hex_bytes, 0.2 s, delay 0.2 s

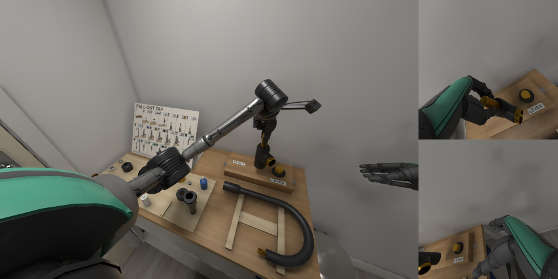R 483 369 291, -77 50 40, 61 40 69, 96, tips 15 -12 123, 21 106 124, 4 106 125, -13 107 122, -28 104 102. L 197 321 431, 0 100 -2, -36 -2 -93, 15, tips 15 -31 124, 24 -61 126, 6 -62 125, -10 -43 56, -22 -41 51. Base. Head 32 31. Camera 1340, -3 59 81, 100 5 0

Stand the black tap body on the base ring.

80080080080080080000080080080080080080080080080080080080080080080094E796822810801876FEB800800800800800800800800800800800800800800800800800800800800
